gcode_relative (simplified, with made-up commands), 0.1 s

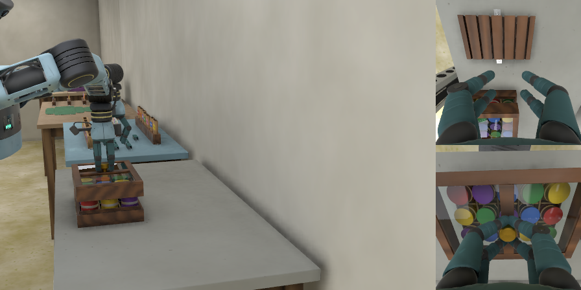R 342 108 131, 1 0 -100, -21 98 0, 0, tips 19 -5 130, 19 5 131, -19 4 131, -19 -5 131. L 337 381 160, 1 0 -100, 98 21 1, 42, tips 18 29 131, 19 -29 131, -19 -29 131, -19 29 131. Base. Camera 575 -1508 502, 6 98 -19, 100 -6 -1

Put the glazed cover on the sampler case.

T1 G91 G1 X0.9 Y1.0 Z-5.0 A0.0 B0.5 C-0.5 S0.0
T2 G91 G1 X0.0 Y0.0 Z0.0 A0.0 B0.0 C0.0 S42.3
